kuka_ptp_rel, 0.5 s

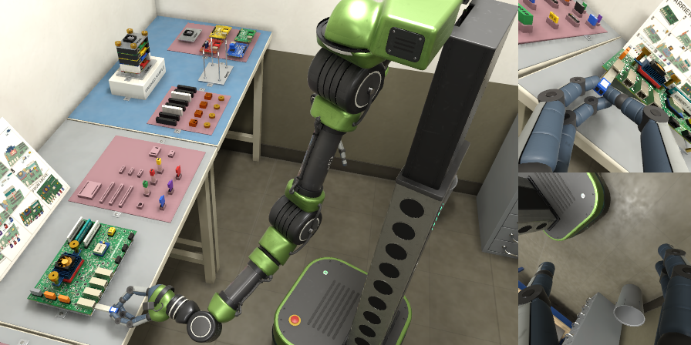R joints 35 19 32 -4 -109 -6, 293 -377 680, -26 18 -95, 83 -46 -31, 126, tips 0 -75 146, 12 74 147, -12 74 147. L joints 75 11 54 102 -80 5, 410 682 894, 81 53 -26, 58 -66 48, 0, tips 0 6 143, 12 -14 147, -12 4 141. Torso joints 715. Base. Camera -213 1034 2000, 37 -61 -70, -84 -54 2

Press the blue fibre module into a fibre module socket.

L: PTP_REL {A1 -1.26, A2 1.20, A3 -1.63, A4 0.67, A5 1.02, A6 -0.68}
L: SET_thumb({thumb_x 0.0, thumb_y 0.1, thumb_z 1.0})
L: SET_index({index_x 0.0, index_y 0.1, index_z -1.0})
